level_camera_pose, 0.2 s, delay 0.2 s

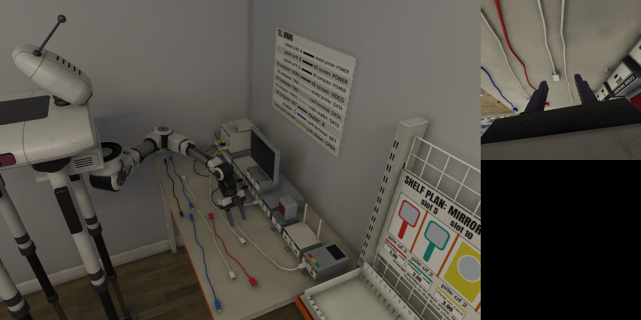R -10 976 1028, 27 91 -33, 79 -1 62, 52. Base. Camera 1850, 0 55 84, 100 0 0
R498744507527591467579499562052 B500500500

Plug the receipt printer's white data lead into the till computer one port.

R499748499523590464584500554052
